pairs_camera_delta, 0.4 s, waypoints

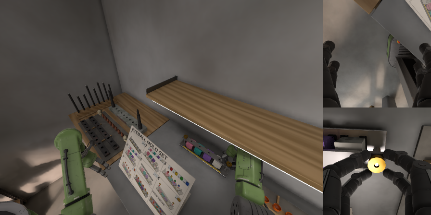R 397 329 661, 0 80 59, 78 37 -51, 19, tips 18 -17 147, 18 17 147, -18 17 147, -18 -17 147. L -353 324 582, 0 81 59, 100 4 -6, 126, tips 18 74 147, 18 -74 147, -18 -74 147, -18 74 147. Base. Camera 743, 0 -81 -59

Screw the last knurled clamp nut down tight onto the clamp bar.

R: position x=+0 y=+0 z=+0 rotation rx=-0.1 ry=-11.9 rz=-8.7 grip=-17 thumb thumb_x=+0 thumb_y=+10 thumb_z=-2 index index_x=+0 index_y=-13 index_z=-3 middle middle_x=+0 middle_y=-13 middle_z=-3 ring ring_x=+0 ring_y=+13 ring_z=-3 | L: position x=+0 y=+0 z=+0 rotation rx=+0.1 ry=+0.0 rz=+0.0 | base forward=+0 left=+0 turn_left=+0.0
